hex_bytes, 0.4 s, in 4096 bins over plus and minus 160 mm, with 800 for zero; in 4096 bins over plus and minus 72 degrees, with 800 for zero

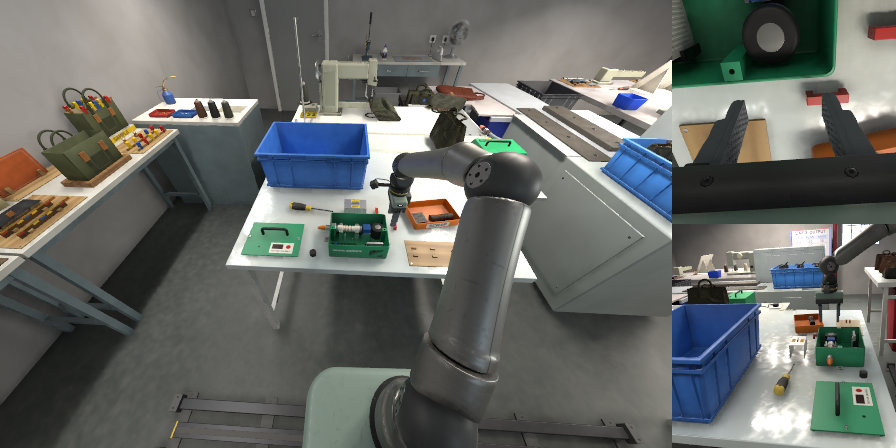R 215 600 612, 0 100 0, 5 0 100, 60. Base. Camera 703, 0 72 69, 100 0 0

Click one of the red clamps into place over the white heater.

692A22998800800800753800800800
